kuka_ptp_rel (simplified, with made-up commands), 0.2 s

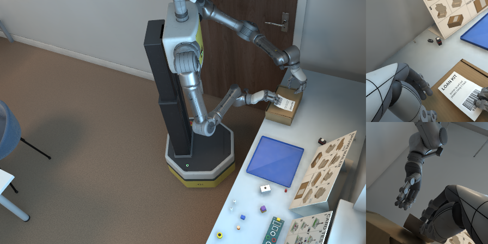R joints 6 23 -57 105 96 70 -79, 545 -116 887, 88 -11 -46, 44 -14 88, 0, tips 17 42 134, 25 57 135, 7 55 135, -11 51 131. L joints 49 13 -53 80 43 -73 28, 642 -64 918, -27 4 -96, -77 59 24, 30, tips 15 -28 134, 25 -74 136, 6 -74 135, -11 -75 132. Torso joints 863. Base. Camera 345 -1519 2587, -17 59 -79, 99 7 -15

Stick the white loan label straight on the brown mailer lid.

R: PTP_REL {A1 0.05, A2 -1.52, A3 0.27, A4 -0.90, A5 -0.29, A6 1.03, A7 -0.54}
L: PTP_REL {A1 0.03, A2 -0.06, A3 -0.03, A4 -0.05, A5 -0.03, A6 -0.01, A7 0.03}
L: GRIP(30.0)
